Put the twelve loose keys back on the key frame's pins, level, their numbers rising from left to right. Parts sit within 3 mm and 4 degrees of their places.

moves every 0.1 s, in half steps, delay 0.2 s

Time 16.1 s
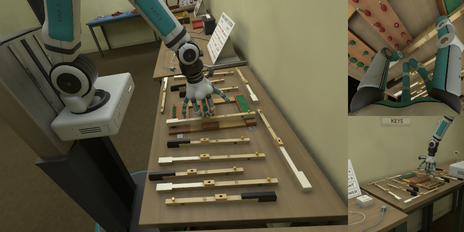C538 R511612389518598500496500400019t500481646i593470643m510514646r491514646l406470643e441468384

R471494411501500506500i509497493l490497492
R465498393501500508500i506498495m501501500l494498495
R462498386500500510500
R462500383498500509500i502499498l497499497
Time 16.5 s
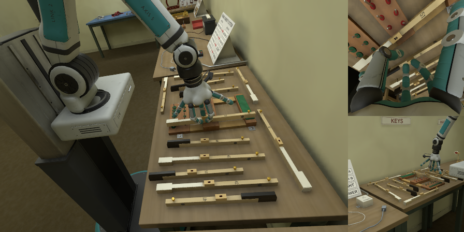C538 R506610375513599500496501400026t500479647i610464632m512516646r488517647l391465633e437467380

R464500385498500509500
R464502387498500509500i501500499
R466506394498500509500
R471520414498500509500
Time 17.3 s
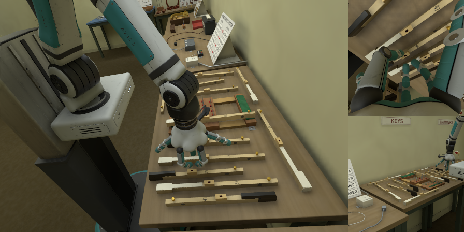C538 R493615334501600501496501400026t500479647i613464629m512517646r488517647l387464629e439470364

R498510499
hold
hold
R498500499
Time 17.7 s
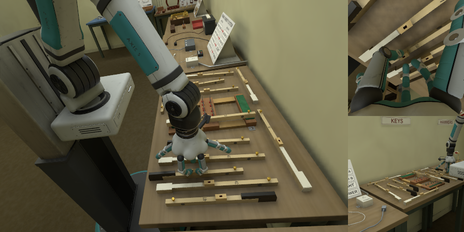C538 R492620332500600500496500400026t500479647i613464629m512517646r488517647l387464629e444472360

hold
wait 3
R499498502
hold
hold
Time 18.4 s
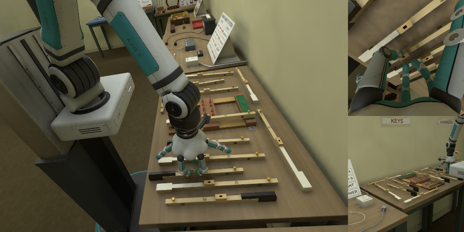C538 R492620332500600500496500400026t500479647i613464629m512517646r488517647l387464629e444472360

hold
R497508500
R497518500t500502500m499499500r501499500
R497526500t500506500m497496500r503496500
R497526500500498500500
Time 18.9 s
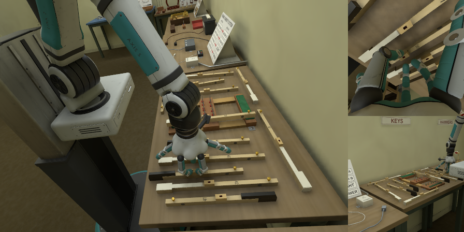C538 R492621332500600500496500400026t500479647i613464629m512517646r488517647l387464629e444473360

R498520499t500506500m497496500r503496500
R498512499t500506500m497496500r503496500
R498506499t500506500m497496500r503495500
Rt500502499m499499499r501499499
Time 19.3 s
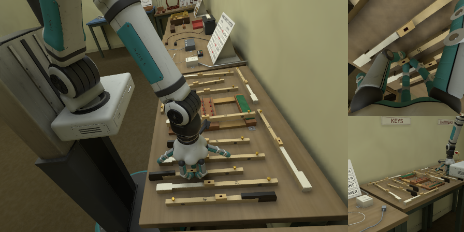C538 R492626332500600500497500400016t500485647i613464629m510513647r490513647l387464629e448475358

Rt500513491i497501502m494490493r507490492l503501502
R497498500t500524481i494502505m488482485r513481484l506502505
R497488500t500531474i494502505m484477479r516476479l506502505
R499474502t500530476i494502505m485477480l506502505
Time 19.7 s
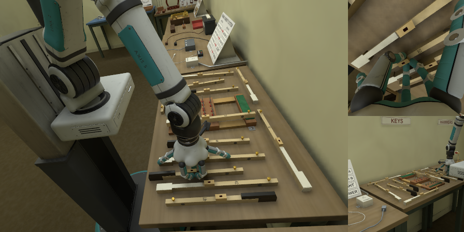C538 R492627332500600500497500400011t500488647i612464630m508512646r493512647l388464630e449476357

R500454500t500528477i494502505m486477481r514476480l506502505
R497438500i494502504l506502504
R497440500i494502504r513476480l506502504
R497454500i493502504l506502504
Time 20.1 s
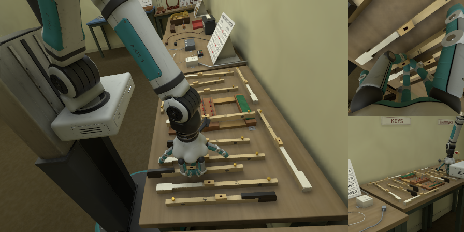C538 R492622332500600500497500400008t500490645i605466636m507511645r494511645l395466636e445473360

R498474499i493502504l507502504
Ri493502504r513476481l507502504
Ri495502503l507502504
Ri495502503m487476481l506502503
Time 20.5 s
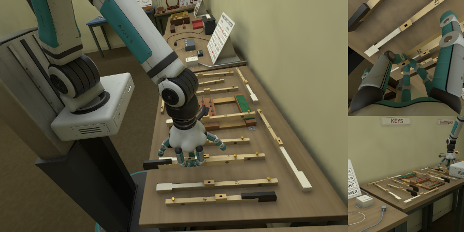C538 R492612332500600500497500400008t500490645i597469641m506511645r494511645l403469641e438469364

R499498502
R502490507
R508480519i498500501r512475481
R521468547
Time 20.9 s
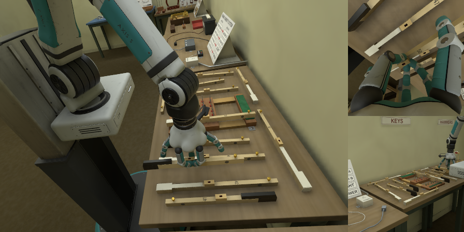C538 R492612333500600500497500400008t500490645i590471645m507511645r494511645l411471645e438469364

R533464577501502498500
R545474602
R551488617501500496500
R556496623
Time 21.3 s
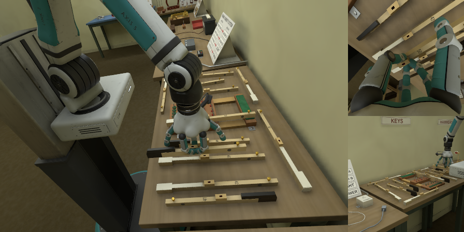C538 R497606342501600500496500400008t500489645i589471645m506511645r494511645l411471645e435467369

R556498623501500496500
R555500620501500496500m488476481r511475480
R552500615502500494500
R544498599
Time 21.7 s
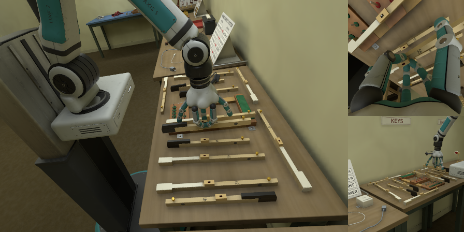C538 R509605368503600499496499400008t500489645i589471645m506511645r494511645l411471645e438468377

R536498580
R525504553
R512512527
R503516510
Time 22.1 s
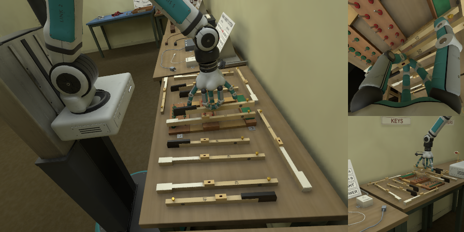C538 R519605390505600499496499400008t500489645i589471645m506511645r494510645l411471645e444470384

R499516502m489476481r510475481
R498512499
R500506497
hold
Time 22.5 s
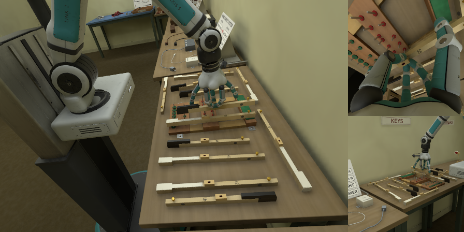C538 R520608394505600500496500400008t500489645i589471645m506511645r494510645l411471645e448472386

hold
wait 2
Rm490475481
R497498498
hold
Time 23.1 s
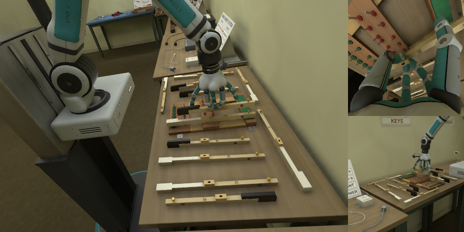C538 R521609394505600500496500400008t500489645i589471645m507510645r494510645l411471645e449472386

hold
hold
R497500495501502493500
R496502492503504487500r509475482
R495504493503502487500
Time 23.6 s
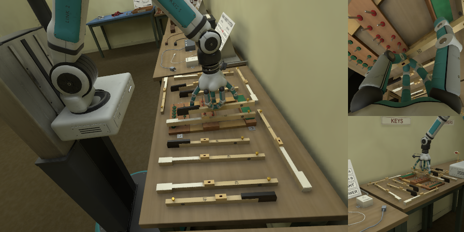C538 R520609394505600500496500400008t500489645i589471645m507510645r494510645l411471645e448472386

R497506498500500490500
R497508500499498494500
R497512500500496497500
R497516498t500529477m491476482
